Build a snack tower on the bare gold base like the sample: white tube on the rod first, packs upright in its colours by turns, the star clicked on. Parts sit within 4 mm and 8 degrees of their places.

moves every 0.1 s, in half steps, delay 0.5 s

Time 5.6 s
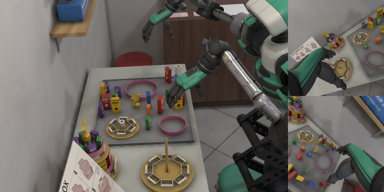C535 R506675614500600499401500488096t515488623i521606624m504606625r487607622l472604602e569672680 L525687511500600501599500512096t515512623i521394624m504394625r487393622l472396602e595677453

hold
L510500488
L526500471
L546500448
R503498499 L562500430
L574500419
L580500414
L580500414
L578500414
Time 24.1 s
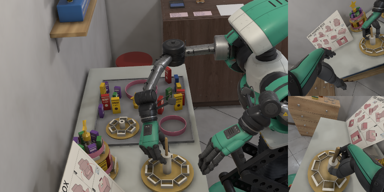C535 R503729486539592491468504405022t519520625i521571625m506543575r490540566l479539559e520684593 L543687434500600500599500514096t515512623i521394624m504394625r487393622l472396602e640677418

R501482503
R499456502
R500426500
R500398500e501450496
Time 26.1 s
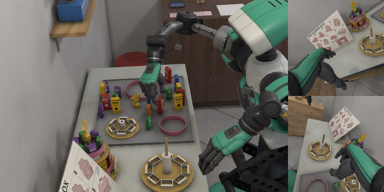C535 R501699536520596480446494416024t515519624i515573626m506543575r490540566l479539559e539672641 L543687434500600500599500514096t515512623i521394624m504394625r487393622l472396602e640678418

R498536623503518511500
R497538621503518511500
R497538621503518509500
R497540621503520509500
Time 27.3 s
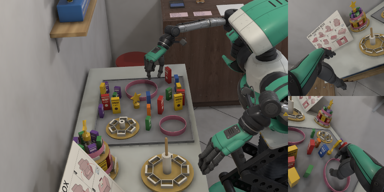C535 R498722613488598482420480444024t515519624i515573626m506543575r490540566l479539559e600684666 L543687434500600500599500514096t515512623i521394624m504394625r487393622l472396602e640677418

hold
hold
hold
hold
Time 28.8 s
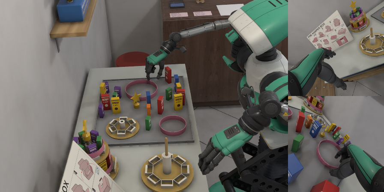C535 R497736633481597486416477452024t515519624i515573626m506543575r490540566l479539559e607684665 L543687434500600500599500514096t515512623i521394624m504394625r487393622l472396602e640677418

R500516500t500505499i500493499r500500499
R503514499t500501500i500499500m500500501r500501500
R500506500t500502500i500498500
Rt501506499i501495498m500500499r500500499l500500499
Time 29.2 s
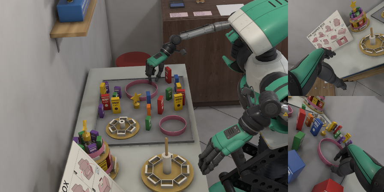C535 R497740633481597486416477452008t515530624i516563625m506543574r490540566l479539559e607685665 L543687434500600500599500514096t515512623i521394624m504394625r487393622l472396602e640678417

Rt500499500i500501500m500501500r500499500l500500501
Rt500500501m500501500
Rt499499501i499502501m500500501r500500501l500500501
Rt500504501i500497501
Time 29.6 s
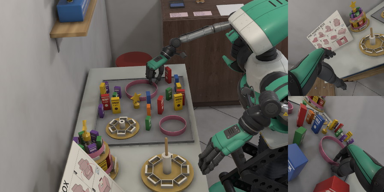C535 R497744633481597486416477452004t515532624i516559625m506543574r490540566l479539559e606685666 L543687434500600500599500514096t515512623i521394624m504394625r487393622l472396602e640677418

Rt500506500
Rt500506500i501495500
Rt500506500i501494500
Rt500505500i501494500
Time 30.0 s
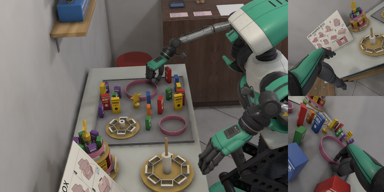C535 R497744633481597487416477452004t515532624i516559625m506544574r490540566l479539560e606685666 L543687434500600500599500514096t515512623i521394624m504394625r487393622l472396602e640677418

Rt500503499i500496499
Rt500507497i501492497m500500498r500500498l500500498
Rt501513495i502488495m500500497r500500497l501500497
Rt502517493i502489495m500500497r500500497
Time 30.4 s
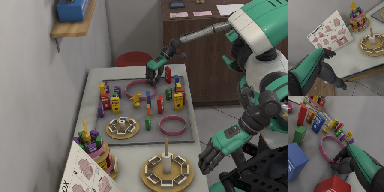C535 R497744633481597487416477452000t515537625i516556626m506544575r490540566l479539560e606685666 L543687434500600500599500514096t515512623i521394624m504394625r487393622l472396602e640677418

Rm500500497r500500497l501501497
Rt502516494i502491496m500500497r500500497
Ri502491496m500500497r500500497l500500498
R500484500i502491496m500500497r500500497l500500498
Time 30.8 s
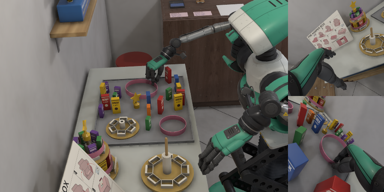C535 R497744633481597487416477452000t515539625i517551625m506544574r490540566l479539560e606685666 L543687434500600500599500514096t515512623i521394624m504394625r487393622l472396602e640677418

R500458500
R499426497m500500497r500501497l500501498
R499396491
R493382477500496500500m500500497l500501498
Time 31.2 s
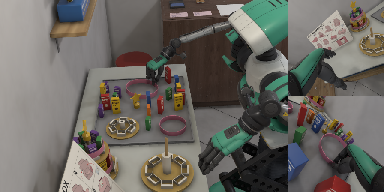C535 R497744633481597487416477452000t515539624i517549625m506544570r490540562l479540556e606685666 L543687434500600500599500514096t515512623i521394624m504394625r487393622l472396602e640677418

R487382456501490498500e467500506
R481390435501488498500i500491496m500501498r499501499e449500507
R479398420501486498500
R480414405501482496500
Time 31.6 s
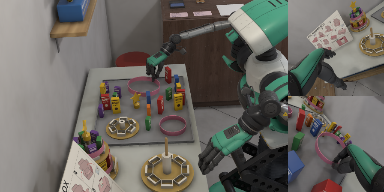C535 R497736633481597487416477452000t515539624i518549625m506544567r491540559l479540554e607685665 L543687434500600500599500514096t515512623i521394624m504394625r487393622l472396602e640677418

R480414399501480498500t504516494i501492496r500502499l500501499
R483426394501480498500
R485434388501478498500
R487440383503478497500e397474475
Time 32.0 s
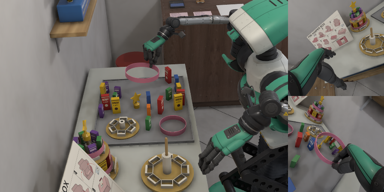C535 R494712624482597486418477447000t515539624i518549625m506544564r490541557l478541552e602684666 L543687434500600500599500514096t515512623i521394624m504394625r487393622l472396602e640677418

R490446379503478497500e400468470
R497454379503476499500e405466461
R502462377503476499500e408466454
R505470373503476499500e412470447
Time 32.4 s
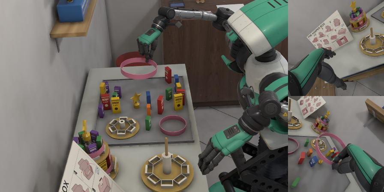C535 R491695604486598485426480436000t514539624i517549625m506545563r490543556l478542551e584681666 L543687434500600500599500514096t515512623i521394624m504394625r487393622l472396602e639678417

R508474370503476499500e415468437
R513486372503476499500e424472434
R520494372503474499500e430472429
R526508374501474498500t505517494e438480426
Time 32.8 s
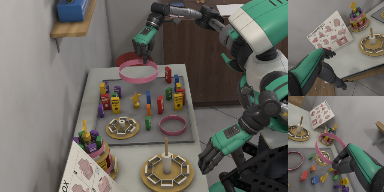C535 R490683579491598485437483424000t514539624i517549625m506545563r490543556l478542551e562674659 L543687434500600500599500514096t515512623i521394624m504394625r487393622l472396602e640677418

R529522375500476500500
R529540381502478501500
R531556388502480501500
R531576403502482501500e465512438
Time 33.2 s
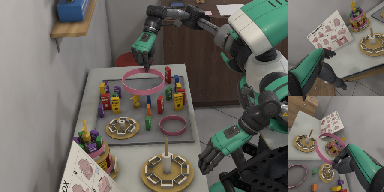C535 R492678552495599487451486414000t514539624i517549625m506545563r490543556l478542551e544667646 L543687434500600500599500514096t515512623i521394624m504394625r487393622l472396602e640677418

R530594419500484500500e472522449
R523608440500488500500e478536464
R518620457500492500500e483546476
R510626474500494500500e489550488
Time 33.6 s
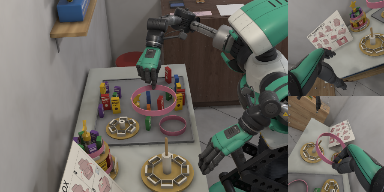C535 R498682526498599489467489406000t515539624i517549625m506545563r490543556l478542551e532665630 L543687434500600500599500514096t515512623i521394624m504394625r487393622l472396602e640677417

R506628489e493552496
R503610499e497546501
R502586501e499538504
R502550501497500501500e501522503
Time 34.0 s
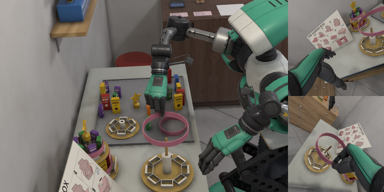C535 R504701508499600490478491403000t515539624i517549625m506545563r490543556l478542551e526669618 L543687434500600500599500514096t515512623i521394624m504394625r487393622l472396602e640677417

R502524501
Rt505517494i501493497
R499500502
hold
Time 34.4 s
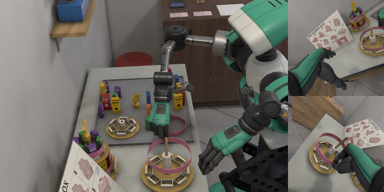C535 R505727504500600491481491402000t515539624i517549625m506545563r490543556l478542551e524679616 L543688434500600500599500514096t515512623i521394624m504394625r487393622l472396602e640678418

R496500501
R492502499498500499500
R487504500
R487506500498500499500
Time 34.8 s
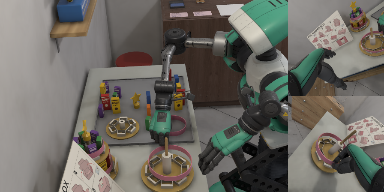C535 R505734504500599490481490402000t515539624i517549625m506545563r490543556l478542551e524682616 L543687434500600500599500514096t515512623i521394624m504394625r487393622l472396602e640677418

R489506501498500499500
R496504501
R499506502
R500512500
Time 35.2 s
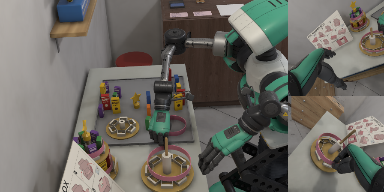C535 R504734504500599490481490402000t515539624i517549625m506545563r490543556l478542551e524683616 L543687434500600500599500514096t515512623i521394624m504394625r487393622l472396602e640677418

R500516500
R500514500
R500508500
R500504500
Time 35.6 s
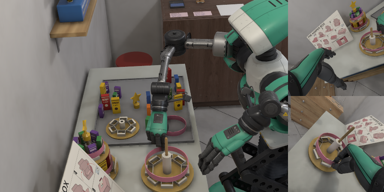C535 R502735504500599488481489403000t515539624i517549625m506545563r490543556l478542551e524684616 L543687434500600500599500514096t515512623i521394624m504394625r487393622l472396602e640677418

Rt506518494i501493497
hold
hold
Rt503509497i501496499
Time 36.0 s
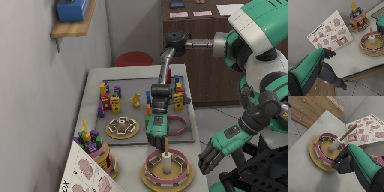C535 R502738504500599488481489403000t515539624i517549625m506545563r490543556l478542551e524685616 L543687434500600500599500514096t515512623i521394624m504394625r487393622l472396602e640677418

R502498501t499500500i500499500
Rt500499500i500501500
R499498502t500498500
Rt501498499i500502500
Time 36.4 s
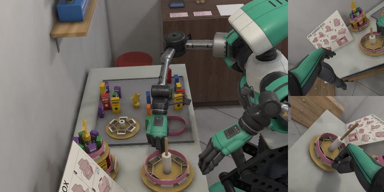C535 R502739504500599488481489403000t515539625i517550625m506545563r490543556l478542551e524686616 L543687434500600500599500514096t515512623i521394624m504394625r487393622l472396602e640677418

Rt500498499i499504501
Rt501493499i498514501m500499504r500498503l500499503
Rt500486499i497522499m500499507r500497504
Rt500490500i498515499m500498507r500500505l501498506
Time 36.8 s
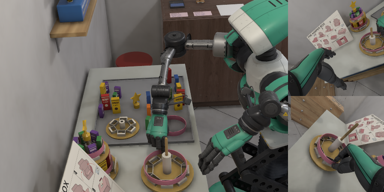C535 R502738504500599488481489403000t515538625i517551625m506545563r490543556l478542551e524686616 L543687434500600500599500514096t515512623i521394624m504394625r487393622l472396602e640677418

Rt500496500i500506499m500500504r500499503l500499503
Rt500503501m500500502l500500503
Rt500504500m500500502r500500502l500500502
Rm500500502r500500502
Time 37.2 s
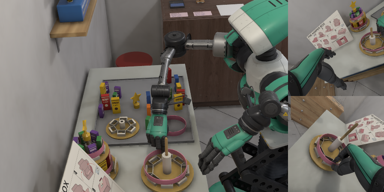C535 R502738505500599488481489403000t515534624i516553626m506544564r490542557l478542551e524686616 L543687434500600500599500514096t515512623i521394624m504394625r487393622l472396602e640677418

Rm500500502r500500502
Rm500501502r500500502l501500501
R502498501r500500502
R501498503r500500502
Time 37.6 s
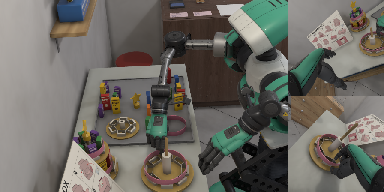C535 R502738505500599488481489403015t515525624i515567625m506543571r490541562l478540556e524686616 L543687434500600500599500514096t515512623i521394624m504394625r487393622l472396602e640677418

R501496503l500499501
R501492503
R501484503
R499470502
R499452502
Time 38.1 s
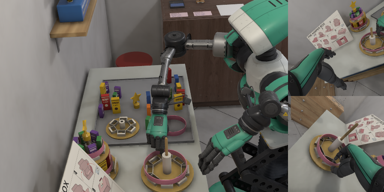C535 R502738505500599488481489403012t515528624i516567625m506544574r490541565l479540559e524686616 L543687434500600500599500514096t515512623i521394624m504394625r487393622l472396602e640677418

R488440519501498503500e504470514
R466434546502496507500
R448440572505494510500
R438452589506494513500
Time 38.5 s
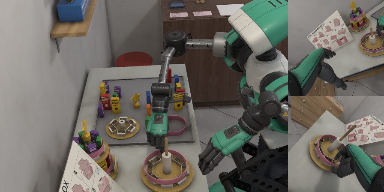C535 R502736505500599488481489403012t515528624i516567625m506544574r490540566l478539559e524685617 L543687434500600500599500514096t515512623i521394624m504394625r487393622l472396602e640677418

R434466596506492514500
R430474600506492514500e525496546
R429480599506492514500e523496539
R429486599506492514500e523500534
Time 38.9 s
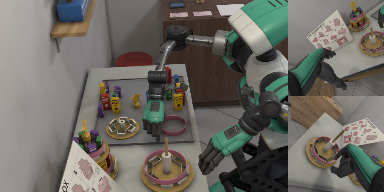C535 R498724511497599489483489402012t515528624i516567625m506544574r490540566l478539559e525680620 L543687434500600500599500514096t515512623i521394624m504394625r487393622l472396602e640678418

R430490600506490514500e523504533
R430492601507490517500
R430496601505492516500
R428498601505492516500
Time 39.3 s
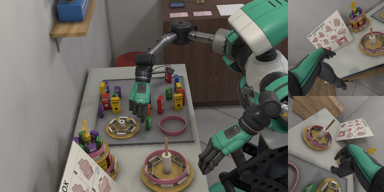C535 R483716532487599493489491401012t515528624i516567625m506544574r490540566l478539559e530679631 L543687434500600500599500514096t515512623i521394624m504394625r487393622l472396602e640678418

R428504601505490516500
R428508601505490516500e501506503
R430512600505492516500e500504500
R434518596503492516500e495508494
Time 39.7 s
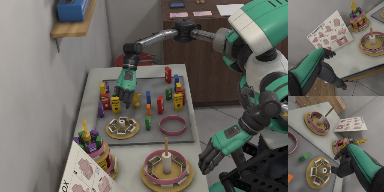C535 R468714553476597495497494400012t515528624i516567625m506544574r490540566l478539559e535680637 L543687434500600500599500514096t515512623i521394624m504394625r487393622l472396602e640677418

R445528579502492513500e494512492
R463534551503494509500
R481532526503498505500
R493514510
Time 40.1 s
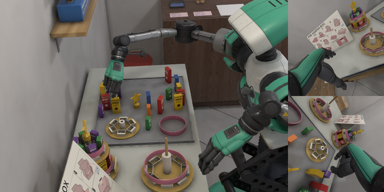C535 R452715574465594496504497400012t515528624i516567625m506544574r490540566l478539559e537682640 L543687434500600500599500514096t515512623i521394624m504394625r487393622l472396602e640677418

hold
hold
hold
R503506499
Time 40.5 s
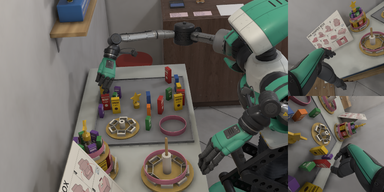C535 R442721588458591495509499400012t515528624i516567625m506544574r490540566l478539559e536684638 L543687434500600500599500514096t515512623i521394624m504394625r487393622l472396602e640677418

R503514499
R502520501
R500520500
R500520500
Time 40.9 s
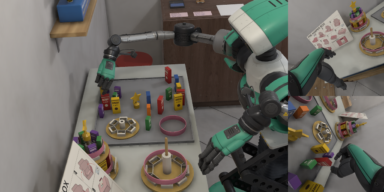C535 R441722589458590496508499400012t515528624i516567625m506544574r490540566l478539559e535685638 L543687434500600500599500514096t515512623i521394624m504394625r487393622l472396602e640677418

R501520498
R500518500
R500512500
R500506500
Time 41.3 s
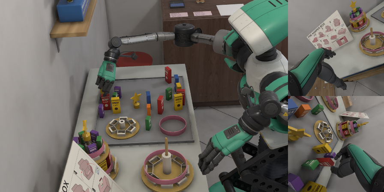C535 R441725589458590496508499400012t515528624i516567625m506544574r490540566l478539559e536686638 L543687434500600500599500514096t515512623i521394624m504394625r487393622l472396602e640677418

hold
hold
hold
Rt503503501i501498501
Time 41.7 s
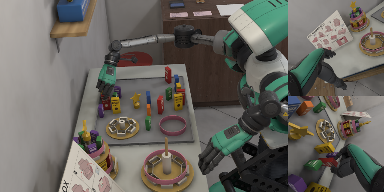C535 R441729589458591496508499400012t515528624i516567625m506544574r490540566l478539559e536688638 L543687434500600500599500514096t515512623i521394624m504394625r487393622l472396602e640677418

Ri502495499
Rt503504500
Rt501504500i501495499
Ri501495499
Rt501506499
Rt501507499
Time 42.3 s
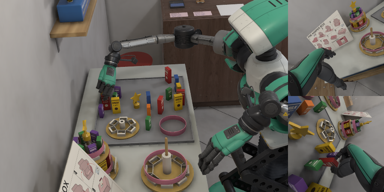C535 R441730589458590496508499400012t515528624i516566625m506544574r490540566l478539559e536688638 L543687434500600500599500514096t515512623i521394624m504394625r487393622l472396602e640677418

hold
Rt502507499
Rt502505499
Rt501503499
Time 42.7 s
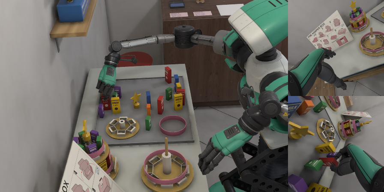C535 R441730589458590496508499400006t518531625i518562625m506544574r490540566l478539559e536688638 L543687434500600500599500514096t515512623i521394624m504394625r487393622l472396602e640677418

hold
hold
hold
R500474500
R500442500
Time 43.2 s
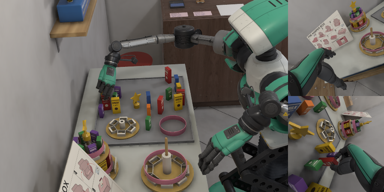C535 R441730589458590496508499400005t519533625i518562625m506544574r490540566l478539559e536688638 L543687434500600500599500514096t515512623i521394624m504394625r487393622l472396602e640677418

R501406496
R502388486e492454491
R508388456e488452484
R514404425500502500500e486458479
R521428400500504500500
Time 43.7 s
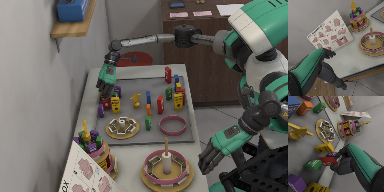C535 R441726589458590496508499400005t519532625i518562625m506544574r490540566l478539559e536687638 L543687434500600500599500514096t515512623i521394624m504394625r487393622l472396602e640677418

R526446386500504500500
R530460379500504500500
R534472379500504500500e484476465
R541482379500504500500e486478466
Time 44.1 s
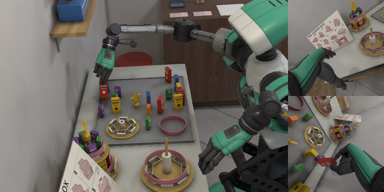C535 R442705583458590496508499400005t519532625i518562625m506544574r490540566l478539559e534679636 L543687434500600500599500514096t515512623i521394624m504394625r487393622l472396602e640677418

R545486378497504501500e483476461
R549492379498504499500
R552494382500504500500
R556500384500504500500
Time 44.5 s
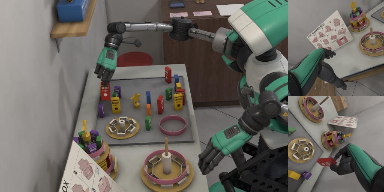C535 R448694559458591497505499400005t519532625i518562625m506544574r490540566l478539559e531674630 L543687434500600500599500514096t515512623i521394624m504394625r487393622l472396602e640678417

R560502385498504499500e486478445
R564506386498504499500
R569510390499504502500
R572512393499506502500
